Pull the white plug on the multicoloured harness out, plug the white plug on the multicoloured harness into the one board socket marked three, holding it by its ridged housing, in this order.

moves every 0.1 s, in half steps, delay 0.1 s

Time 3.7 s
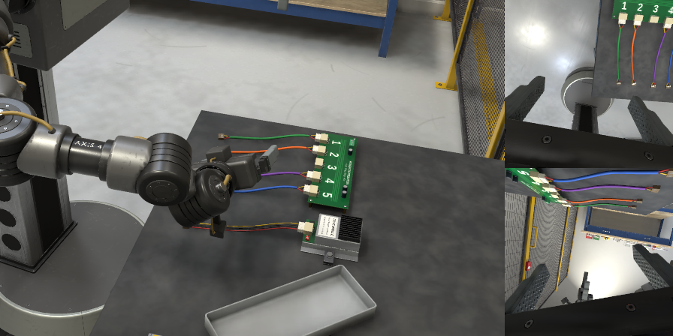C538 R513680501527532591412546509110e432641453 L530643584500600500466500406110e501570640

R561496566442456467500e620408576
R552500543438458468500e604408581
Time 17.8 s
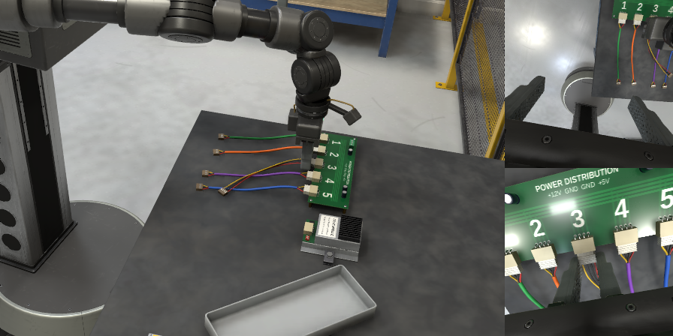C538 R543713534503600500483500401020e481629528 L530643584500600500466500406110e501570640

R513500497497506497500
R512502493499486496500
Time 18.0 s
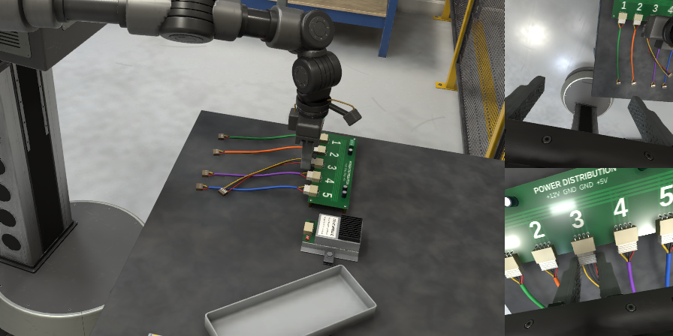C538 R544713534503600499478499402020e481630530 L530643584500600500466500406110e501570640

R512502496499494496500
R514500502500514497500
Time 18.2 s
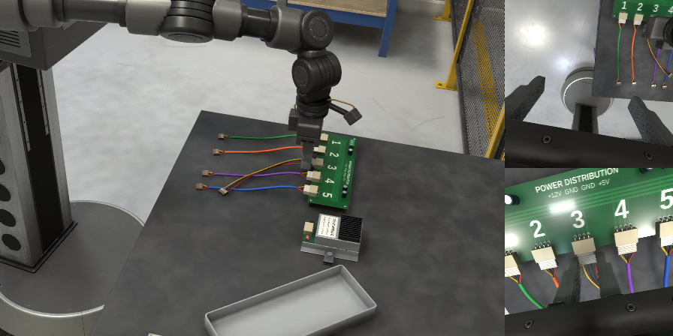C538 R544713534503600499483500401020e481629529 L530643584500600500466500406110e501570640

R513500497500506497500
R512500493500486497500
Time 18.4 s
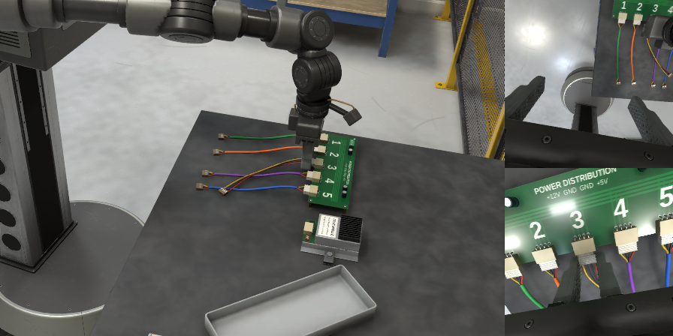C538 R544713534503600499478500402020e481630530 L530643584500600500466500406110e501570640

R513500494499494496500
R516502500499514496500
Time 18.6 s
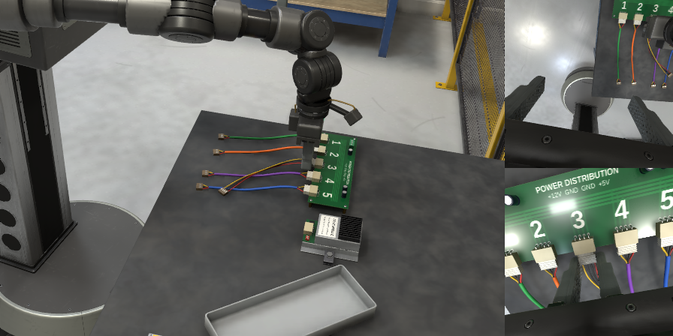C538 R544713534503600499483500401020e481629529 L530643584500600500466500406110e501570640

R516500497499506496500
R514500492499486496500
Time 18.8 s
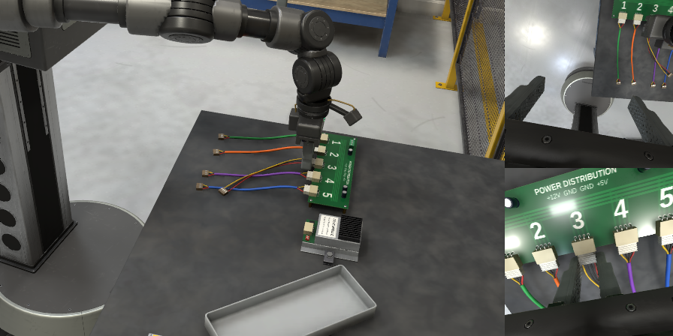C538 R544713534503600499478500402020e481630530 L530643584500600500466500406110e501570640

R515500496499494496500
R516500500499514496500
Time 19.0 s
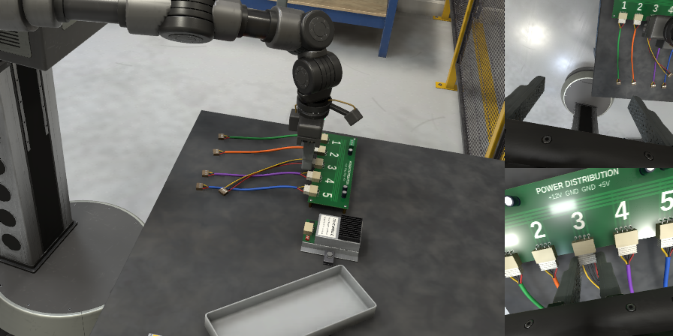C538 R544713534503600499483500401020e481629529 L530643584500600500466500406110e501570640

R516500497497506497500
R514500492499486498500
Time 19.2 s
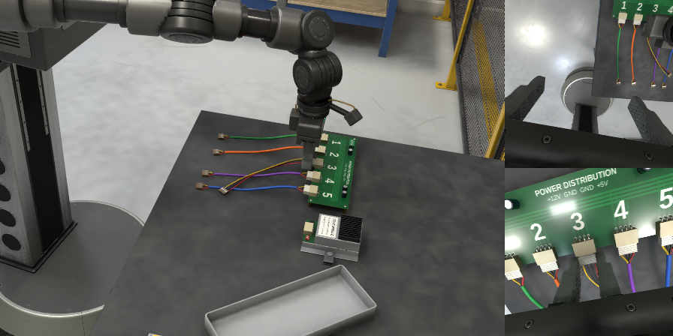C538 R544713534503600499478500402020e481630531 L530643584500600500466500406110e501570640

R515500496499494496500
R516502500499514496500
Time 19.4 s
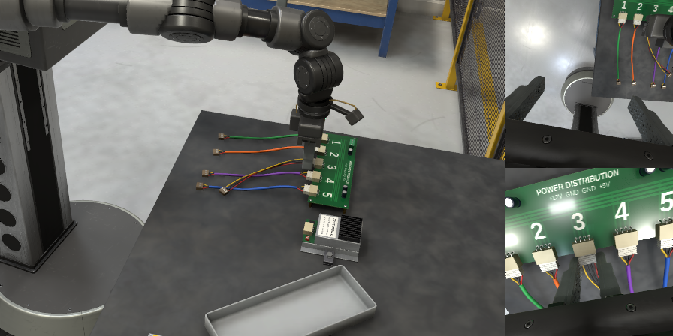C538 R544713534503600499483500401020e481630531 L530643584500600500466500406110e501570640

R516502497499506496500
R514500492500486497500
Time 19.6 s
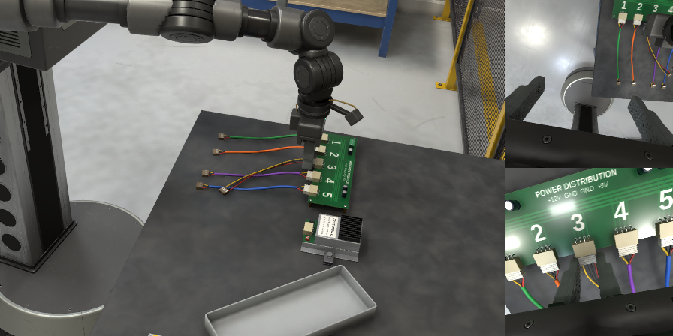C538 R545713534503600499478499402020e481631532 L530643584500600500466500406110e501570640

R515500496499494496500
R516502500499514496500
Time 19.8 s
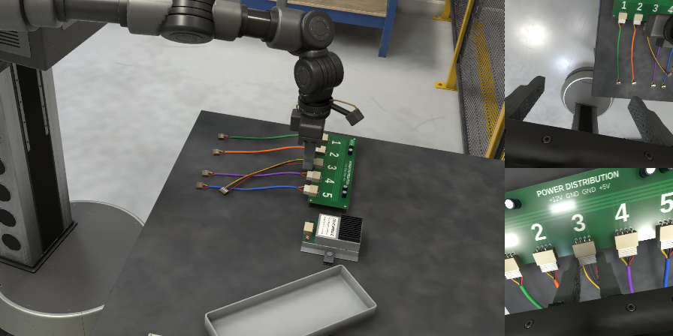C538 R545713534503600499483500401020e481630531 L530643584500600500466500406110e501570640

R516502497499506496500
R514500492500486497500
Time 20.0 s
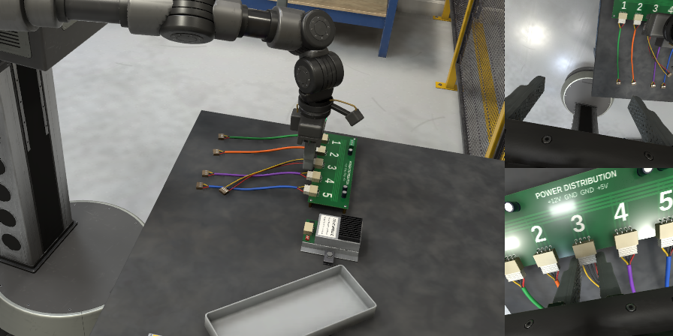C538 R545713534503600499478500403020e481631532 L530643584500600500466500406110e501570640

R513500497500494497500
R514500502499512496500
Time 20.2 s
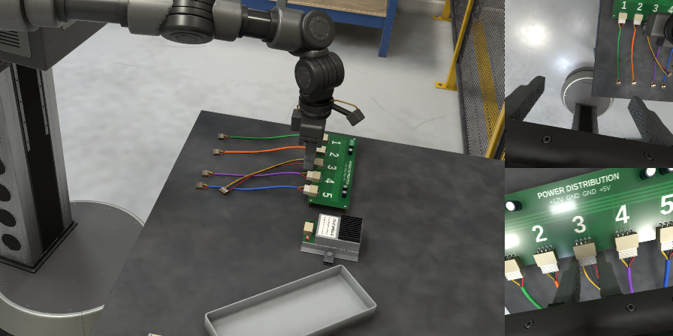C538 R545713534503600500483500401020e481630532 L530643584500600500466500406110e501570640

R513500497499506496500
R512500493499484496500
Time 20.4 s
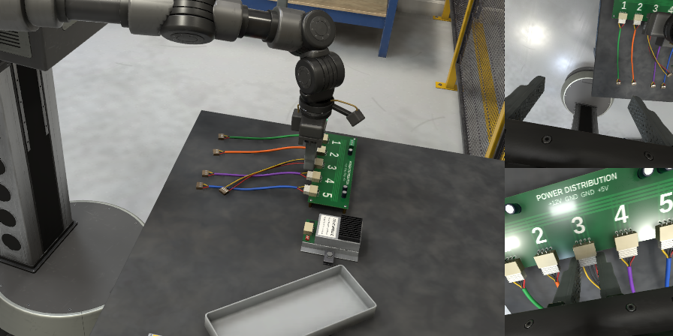C538 R545713534503600499478500402020e481631533 L530643584500600500466500406110e501570640

R512500493500486497500
R512500496497500497500
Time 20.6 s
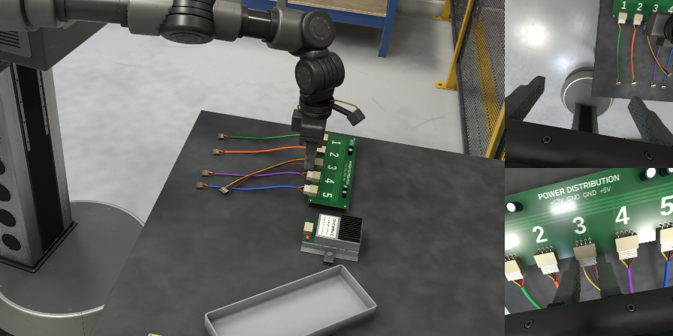C538 R545713534503600500484500401021e481630532 L530643584500600500466500406110e501570640

R512500498497508497500
hold
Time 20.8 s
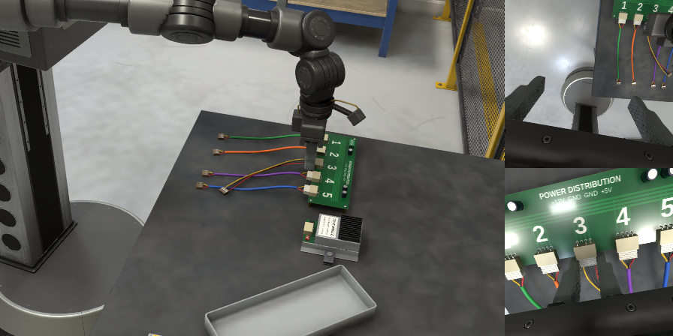C538 R545713534503600499482499402020e481631533 L530643584500600500466500406110e501570640

R512500498500502497500
hold
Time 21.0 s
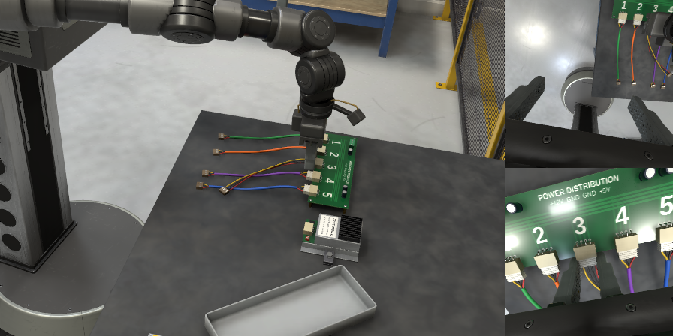C538 R545713534503600499481499402020e481631533 L530643584500600500466500406110e501570640

hold
hold
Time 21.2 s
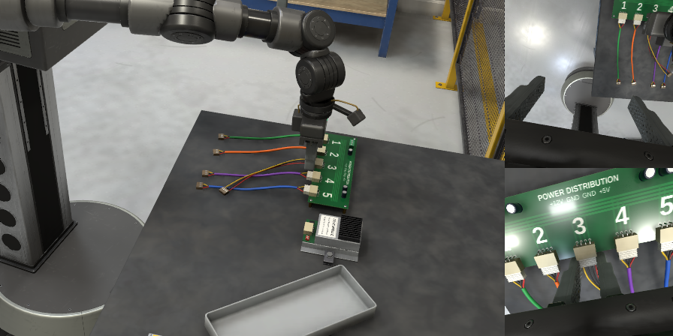C538 R545713534503600499481500402020e481631533 L530643584500600500466500406110e501570640

R503500497499500498500
R496500501500500500500
hold
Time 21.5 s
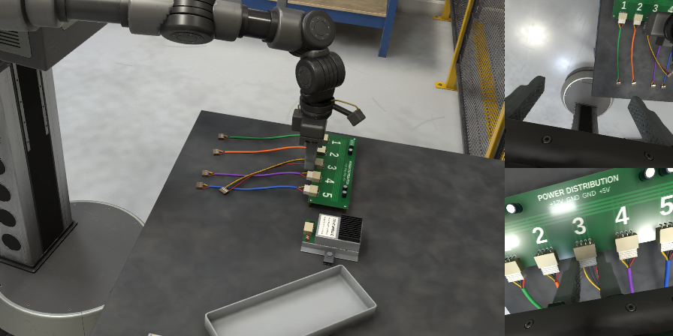C538 R545713534503600499481499402020e481630532 L530643584500600500466500406110e501570640

R496500501501500502500
hold
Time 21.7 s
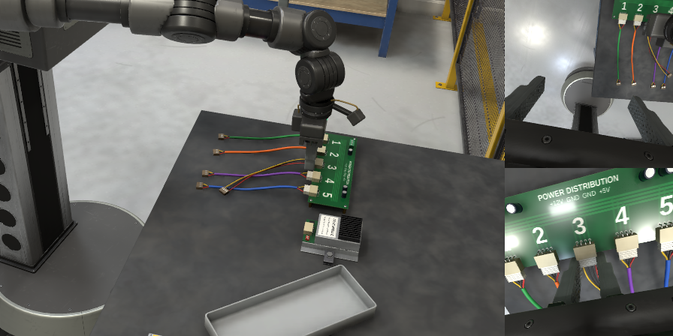C538 R545713534503600499481499402020e481630531 L531643584500600500467500406110e501570640

hold
hold
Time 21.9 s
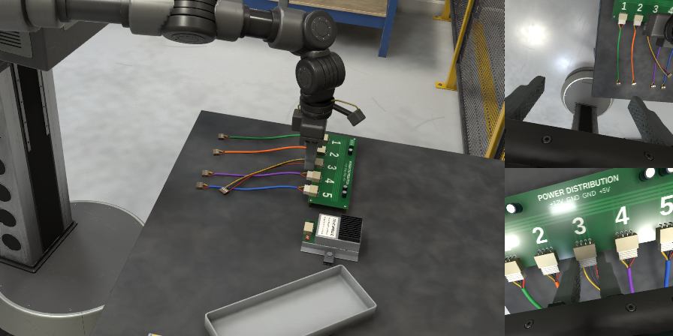C538 R545713534503600499481500402020e481630531 L531643584500600500466500406110e501570640

R496500501500500500513
hold
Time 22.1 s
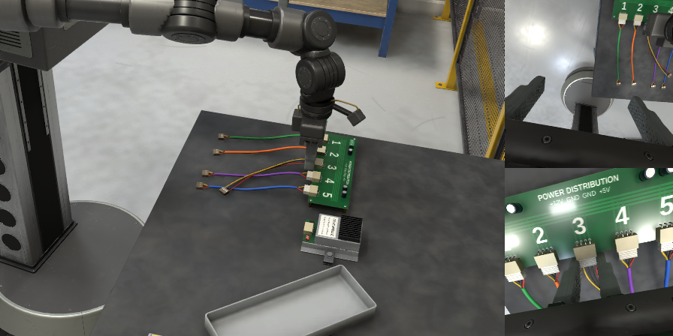C538 R545713534503600499481500402020e481630531 L531643584500600500466500406110e501570640

hold
hold
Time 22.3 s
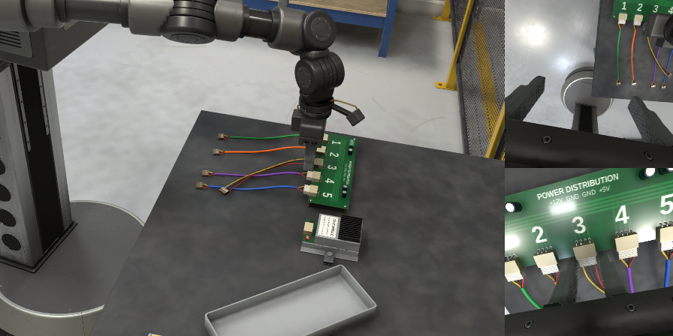C538 R545714534503600499481500402033e481630530 L530643584500600500466500406110e501570640

hold
R500500500
R498488501
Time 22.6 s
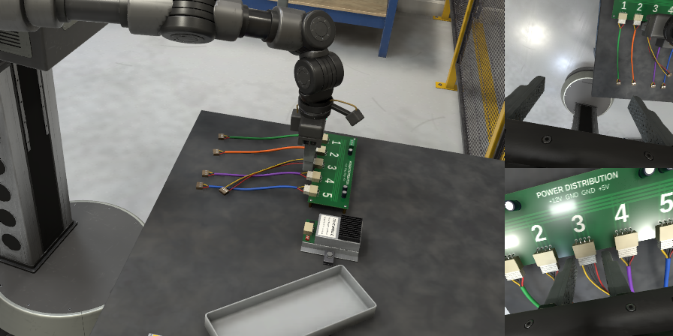C538 R545713534503600499481500402033e481630530 L530643584500600500466500406110e501570640

R496468501
R493440501
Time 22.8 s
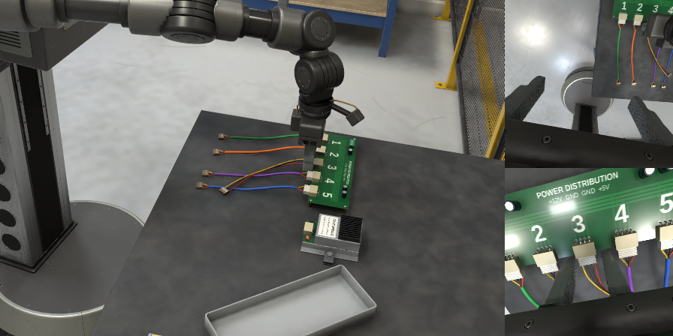C538 R545712534503600499481500402033e481628530 L531643584500600500466500406110e501570640

R486418501
R478410505
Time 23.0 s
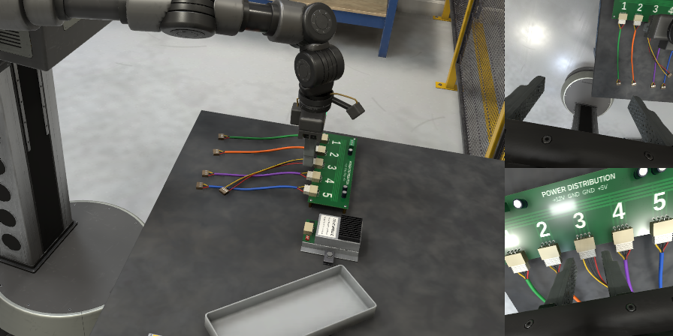C538 R544706534503600499481500402033e480622527 L530643584500600500466500406110e501570640

R475420504
R480446503e488448479
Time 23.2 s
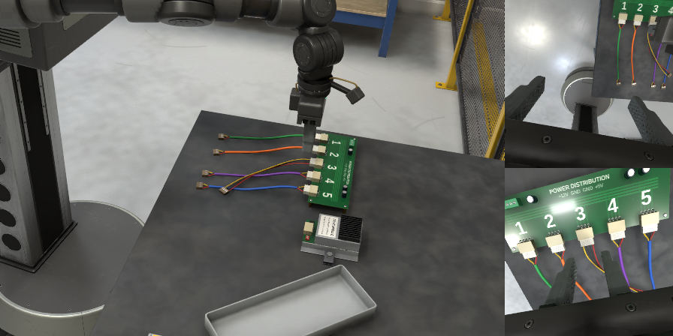C538 R542697535503600499481500402033e479615523 L530643584500600500466500406110e501570640

R488474502
hold
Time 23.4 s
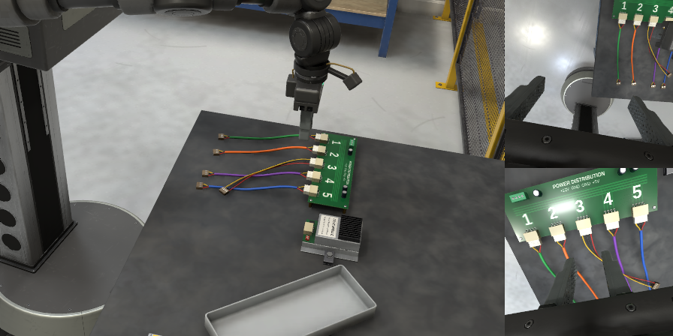C538 R540692535503600499481500402033e478611522 L530643584500600500466500406110e501570640

hold
R500500500
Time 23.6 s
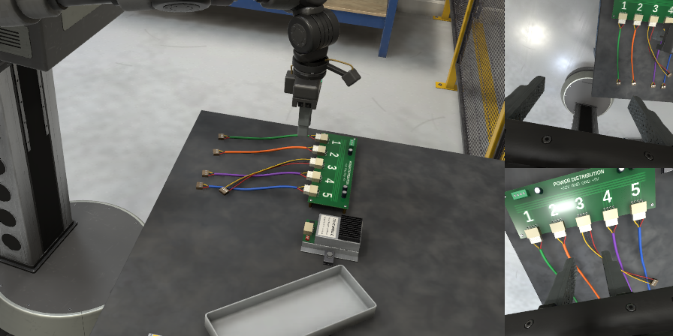C538 R540692535503600499481500402033e478611521 L530643584500600500466500406110e501570640

hold
hold
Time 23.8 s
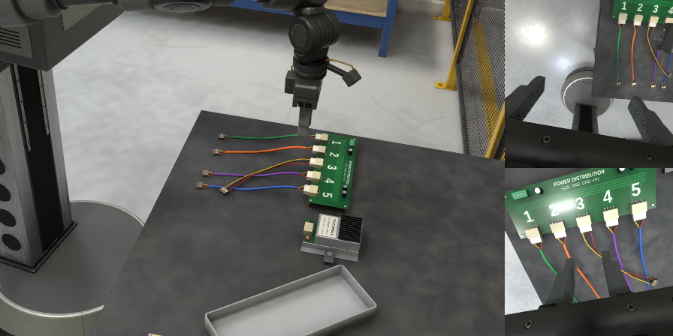C538 R540692535503600499481500402033e478611521 L530643584500600500466500406110e501570640

hold
hold
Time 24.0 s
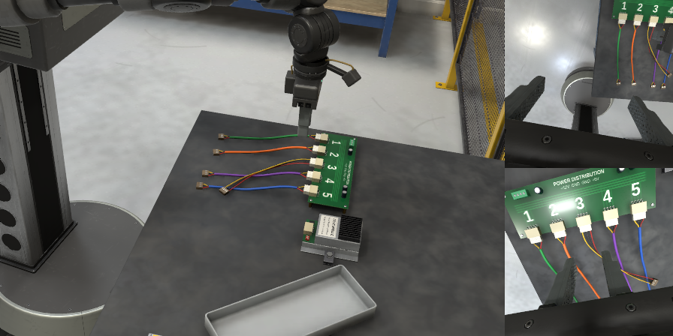C538 R540692535503600499481500402033e478611522 L530643584500600500466500406110e501570640

hold
hold
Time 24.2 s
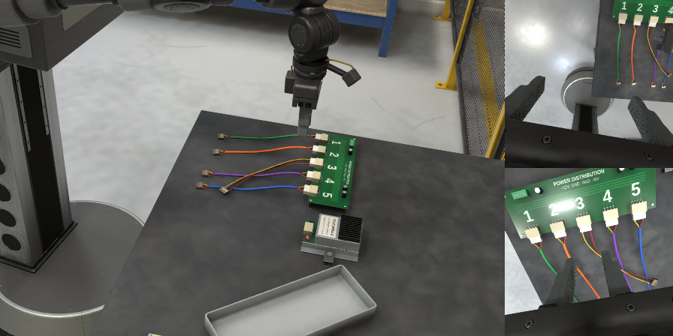C538 R540692535503600499481500402033e478611522 L530643584500600500466500406110e501570640

hold
hold
